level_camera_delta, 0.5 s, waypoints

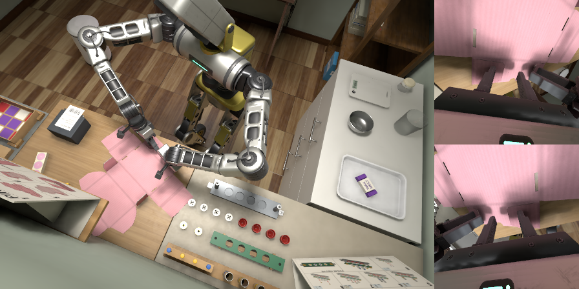R -227 1021 457, 30 91 -29, -65 41 64, 46. L -161 1020 391, -30 91 29, -65 -42 63, 46. Base. Camera 1057, 5 91 42, 100 -6 0

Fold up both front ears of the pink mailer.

R500468499498503520499 L486465468477497498499 B500500500
